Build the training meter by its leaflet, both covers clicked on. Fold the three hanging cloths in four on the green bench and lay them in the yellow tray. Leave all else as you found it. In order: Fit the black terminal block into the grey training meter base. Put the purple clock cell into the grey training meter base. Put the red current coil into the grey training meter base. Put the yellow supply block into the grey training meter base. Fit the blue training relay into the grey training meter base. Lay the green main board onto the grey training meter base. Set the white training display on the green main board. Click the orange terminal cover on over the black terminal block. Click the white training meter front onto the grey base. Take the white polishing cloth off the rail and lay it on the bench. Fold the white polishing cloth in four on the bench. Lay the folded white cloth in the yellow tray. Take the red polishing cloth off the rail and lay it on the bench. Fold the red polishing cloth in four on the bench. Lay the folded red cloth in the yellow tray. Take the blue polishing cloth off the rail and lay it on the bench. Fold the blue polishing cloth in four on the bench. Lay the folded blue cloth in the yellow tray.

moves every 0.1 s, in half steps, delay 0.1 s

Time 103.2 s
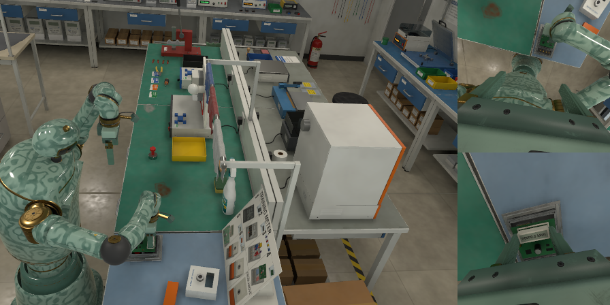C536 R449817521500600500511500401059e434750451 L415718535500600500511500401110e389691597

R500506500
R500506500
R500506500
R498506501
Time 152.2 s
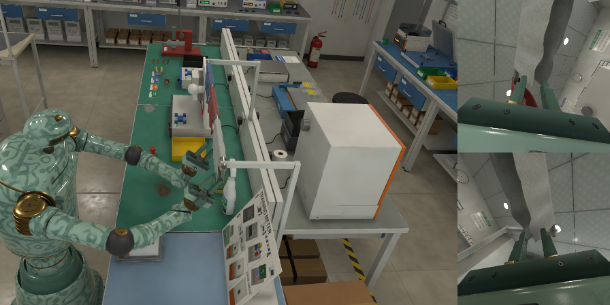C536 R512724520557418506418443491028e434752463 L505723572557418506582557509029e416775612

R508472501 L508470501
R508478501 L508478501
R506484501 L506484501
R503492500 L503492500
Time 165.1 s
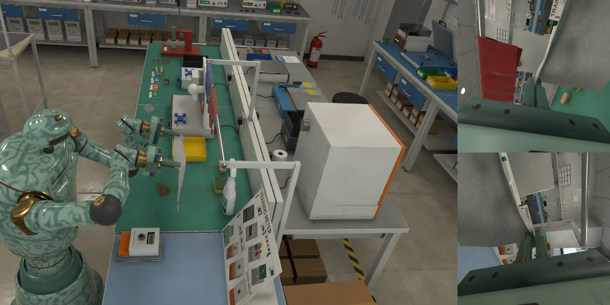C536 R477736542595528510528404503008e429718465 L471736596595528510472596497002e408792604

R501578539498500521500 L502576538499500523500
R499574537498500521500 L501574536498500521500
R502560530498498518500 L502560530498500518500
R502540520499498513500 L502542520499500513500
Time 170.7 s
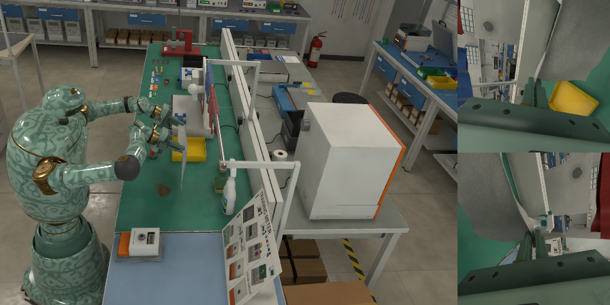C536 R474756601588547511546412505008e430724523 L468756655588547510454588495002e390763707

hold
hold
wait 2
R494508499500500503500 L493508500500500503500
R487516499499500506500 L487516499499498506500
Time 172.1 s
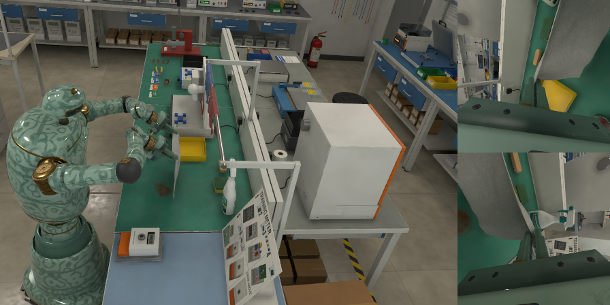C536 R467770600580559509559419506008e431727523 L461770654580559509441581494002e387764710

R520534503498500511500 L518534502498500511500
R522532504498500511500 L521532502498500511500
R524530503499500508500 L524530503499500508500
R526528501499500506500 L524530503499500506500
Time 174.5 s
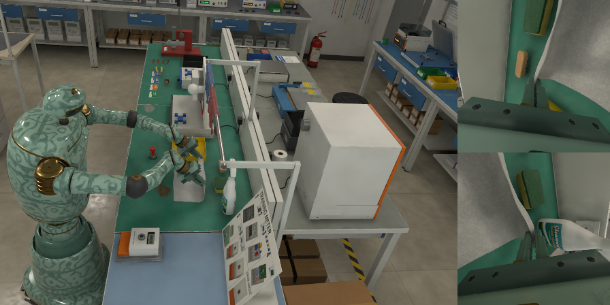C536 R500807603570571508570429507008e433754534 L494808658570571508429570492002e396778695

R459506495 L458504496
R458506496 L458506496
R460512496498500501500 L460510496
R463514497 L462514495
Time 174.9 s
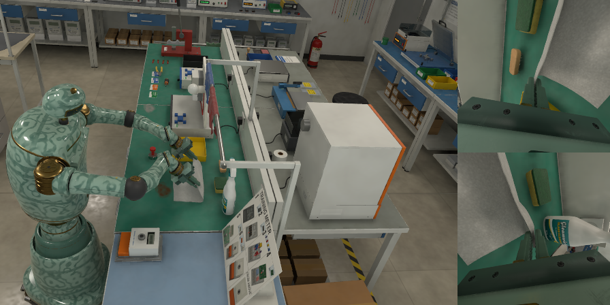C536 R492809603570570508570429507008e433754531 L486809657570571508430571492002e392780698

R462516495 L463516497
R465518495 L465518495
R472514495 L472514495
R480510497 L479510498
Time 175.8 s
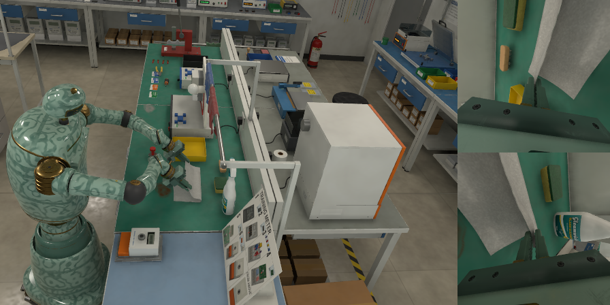C536 R483814602570571507570429508008e433757528 L477814656570571508429570492002e386783702

R493502500 L493502497
R486508498 L490506497
R482512496 L486512498
R479514495 L482514498
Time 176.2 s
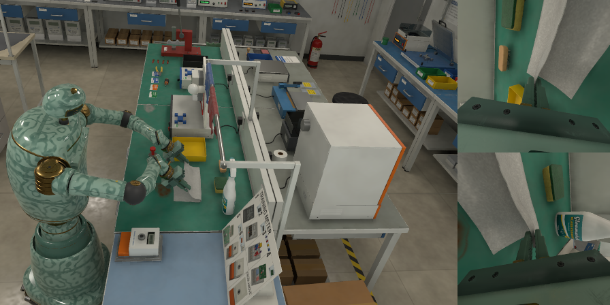C536 R481815601570571508570429508008e433758528 L475815656570571508429570492002e385783702

R477514495 L480514497
R475514496 L479514495
R477516495 L479516495
R477518495e500504497 L480516497
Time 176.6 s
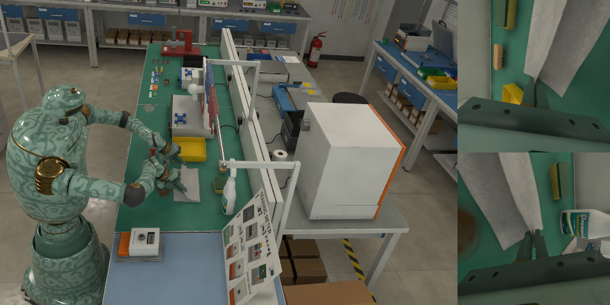C536 R477818601570571508570429508008e433759527 L472818655570571508429570492002e383785703

R478518496 L482516496
R477516499 L480520497
R478518496 L480520497
R478518496 L482518498e487500506
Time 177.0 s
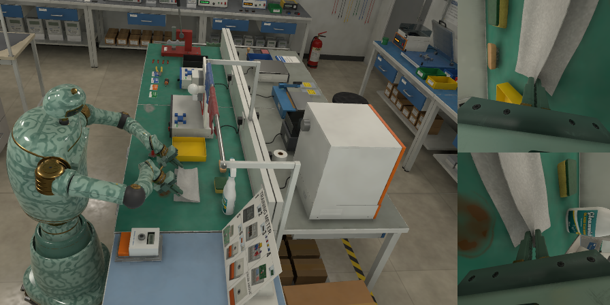C536 R472822600570571508570429508008e433761526 L468822654570571508430571492002e381787704

R483514497 L484516499e490500507
R487508499 L489510498
R494506499
hold
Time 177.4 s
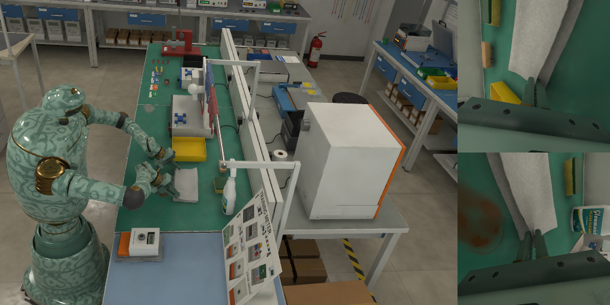C536 R469825599570571508570429508008e432763526 L465825654570571508430570492002e379787704

hold
hold
R498494501 L500494500
R497492500500500500510 L500490500500500500516
hold
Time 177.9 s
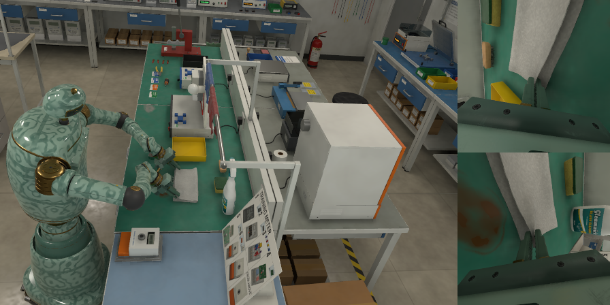C536 R469824599570571508570429508008e432763526 L466825654570571508430570492005e379787704

L497498500500500500500
R500498500
R497496500 L496498501
R486490498 L486492498
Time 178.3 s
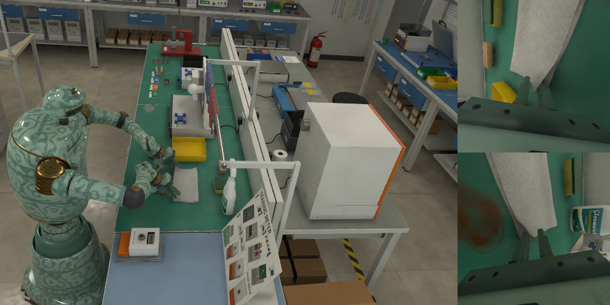C536 R469824599570571508570429508018e432763526 L465824654570571508430571492018e379787705

R475482496 L475482496
R466472490 L465472493500498500500
R461466483 L463466489496494501500
R472468478500500497500 L476466483491484504500
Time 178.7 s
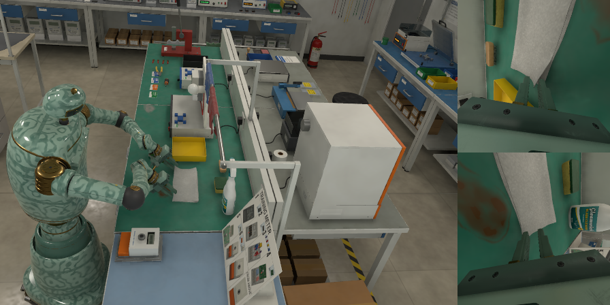C536 R463820598570571508570429508018e432761525 L460820653570571508430571491018e377786706

R489472474501500494503 L492472481487476506503
R502476472501500494500 L504474478484470509500
R505476469499500496500 L508474477484468509500
R505474469499500496500 L508472477484468509500
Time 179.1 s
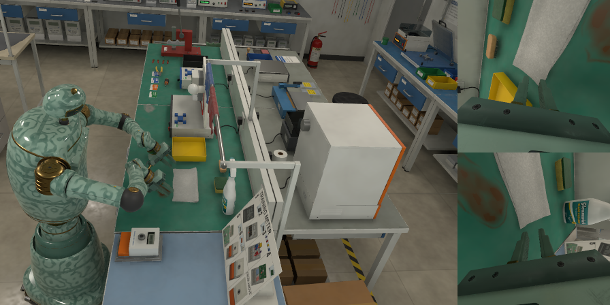C536 R461814592572568508568427507021e432758519 L458814649565575513430565471021e382788702

R502474469501500494500 L508472477484470509500
R505474469500500493500 L508472477484470509500
R505474469500500493503e496480471 L507472475484470509504
R505474469 L507472475484468509500
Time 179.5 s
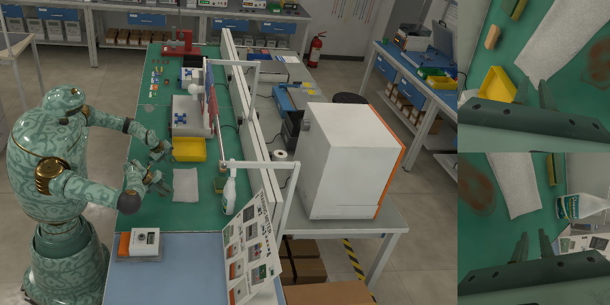C536 R462809586575565509565424507021e432756512 L460809644556581517435556449021e391788694

R502474469499500496500 L508474477484468509500
R504474468501502494500 L507476475483468510500
R505476469501502494500 L509480474483470510500
R510476469501500494500 L511488470484470509500
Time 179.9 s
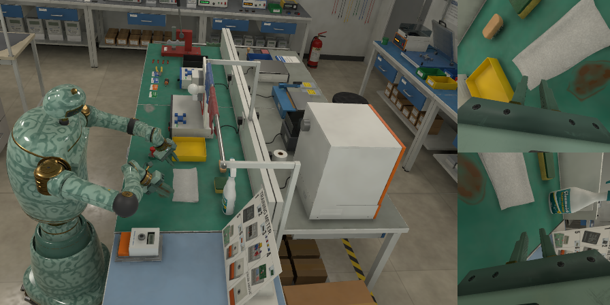C536 R464803579578562509562422507024e430751504 L462803638544588518447542427025e401783685

R513476466501500494500 L515496465484468509503
R513478464501500494500 L517504461484468509500
R513478464500500493503 L520508459484470509500
R515478465500500493500 L519510457481470508500
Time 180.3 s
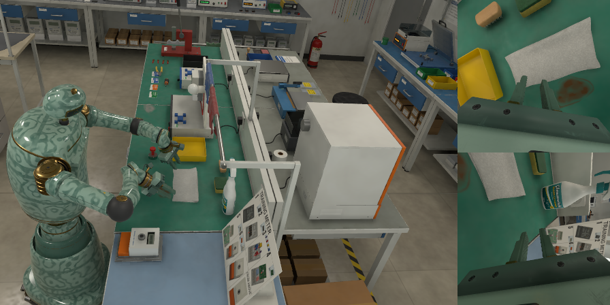C536 R466799572580559509559419506024e427750498 L465803631535592517461532414028e406779679

R515480465501500494500 L519510457481470508503
R516480464501500494500 L520512459483470507500
R516478464501500494500e479486463 L522512458484470509500
R515478465500500493500e478486466 L520510456483470507500
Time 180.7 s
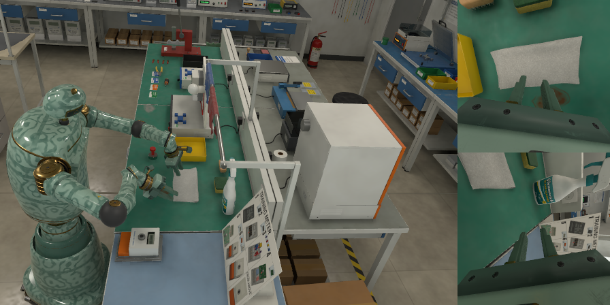C536 R470794564583555509555417506027e422747488 L470807621524596512482516403031e411776667

R515478465500500493500e477488465 L520510456483470507500
R513480464501500494500 L519510457483470507500
R515482465501500494500 L520510459483470507503
R512482472501500494500 L517506466487476506500
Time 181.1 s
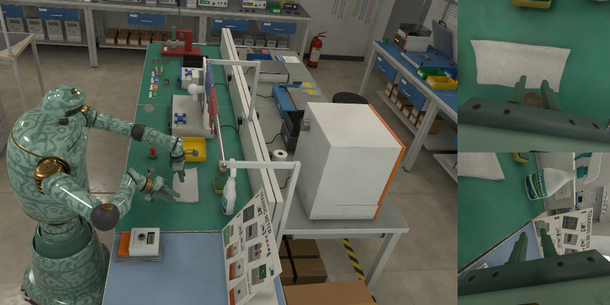C536 R473791557585552509552415506027e419746482 L474809613517598506501506400031e413775660

R508486480 L510504476491484504500
R503492490500500497500 L505500489496492501500
L500500497
hold
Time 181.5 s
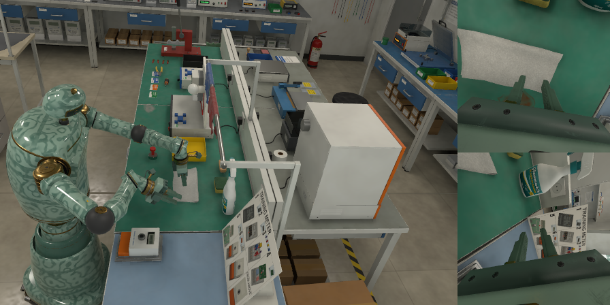C536 R475788553586550510550413506027e415746478 L476810609514599502511500401034e415773654

hold
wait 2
L501508494501500502500
L502516486502500503503
L501526477505500507500
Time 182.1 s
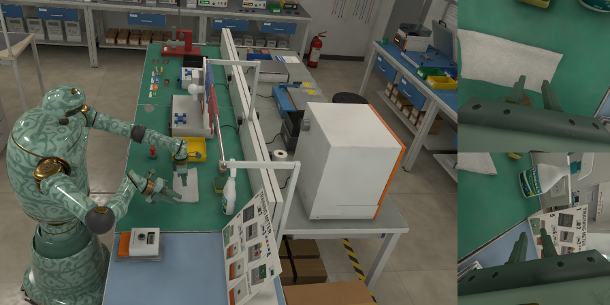C536 R475788554586550510550413506027e415746478 L476810609514599502511501401034e415773653

L502532472506498505503
L504536470507498507500
L504536470507500507500
L504536470507500507500
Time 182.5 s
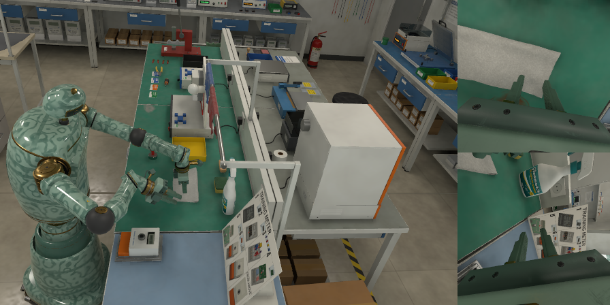C536 R475789554586550510550413506027e415746478 L477817603509599506512505401038e415772644

L503536473506500505500
L503530483
L500522493500500500503
L499512498
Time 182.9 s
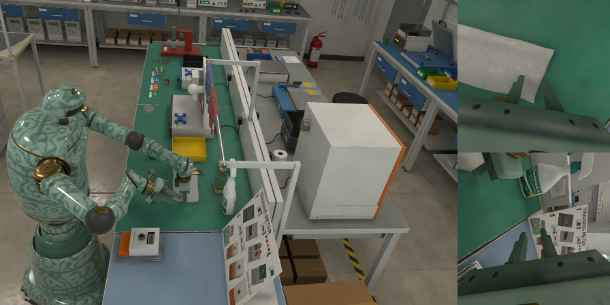C536 R475789553586550510550413506027e415746478 L477825598504599511511510401038e414769632

L500504500
hold
hold
hold
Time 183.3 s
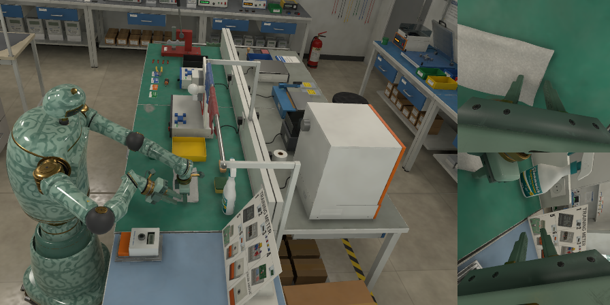C536 R475789553586550510550413506027e415746478 L477827598504599510511510401041e414770631

hold
L498500501
L498502501
L498504501
L499506498
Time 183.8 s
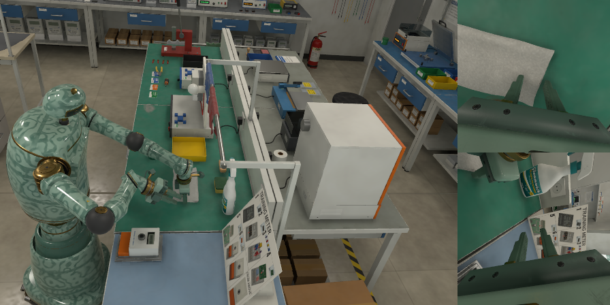C536 R475789554586550510550413506027e415746478 L477827598504599510511510401041e414770632

L499506498
L500498500
hold
hold
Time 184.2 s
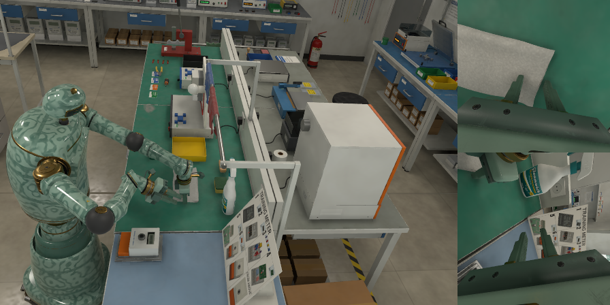C536 R475789554586550510550413506027e415746478 L477827598504599510511510401041e414770631

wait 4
L497500500
L498502501
L498504501
L498506501
hold
L498504501503498500495
L500504503
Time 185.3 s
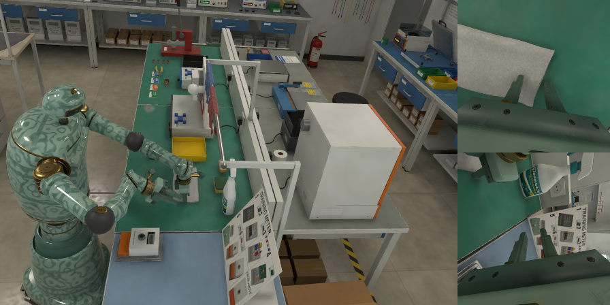C536 R474788554586550510550413506027e415746478 L477827598504599510511509401041e414770631

L499504506500500500491
L497504507500500500500
L499504508503500500486
L499504508503500500500
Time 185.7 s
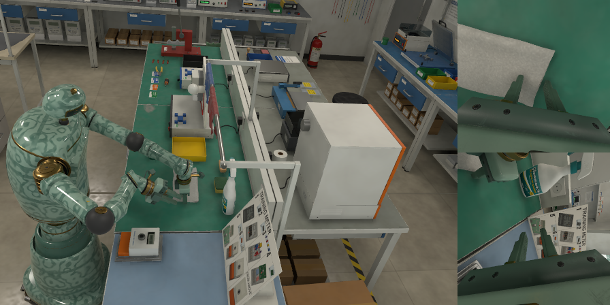C536 R475789553586550510550413506027e415746478 L477828598504599510512509401033e414771632

L500502510502500499495
L498502511
L498504511503500500494
L497504510
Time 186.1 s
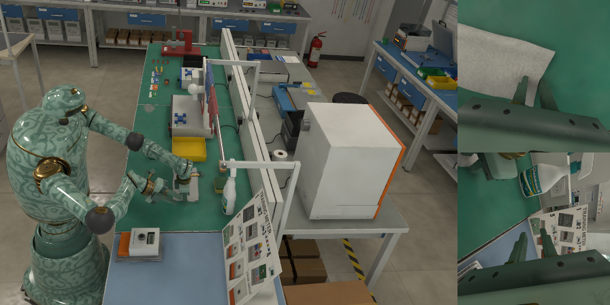C536 R475789553586550510550413506027e415746478 L477828599505599510512510401023e414771633

L499502508501500502496
L498502511500500500500
L498502511502500499495
L499502508
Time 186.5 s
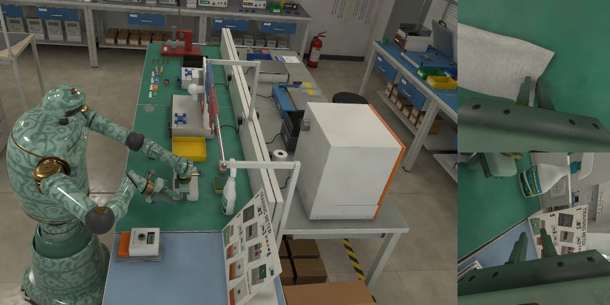C536 R475788554586550510550413506027e415746478 L477828601504599510512510401011e414772635

L499504506500500500495
L499504506500500500495
L497506507
hold
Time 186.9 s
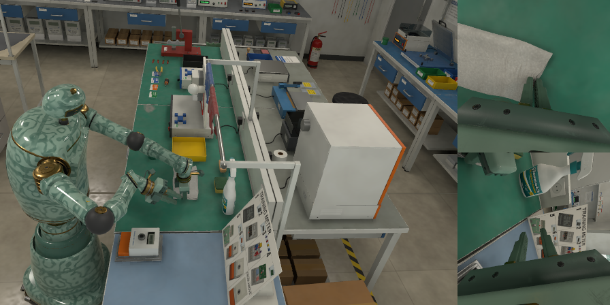C536 R474788553586550510550413506027e415746478 L477827601505599511511510401006e414772636

L498506504
L500504503500500500490
hold
hold
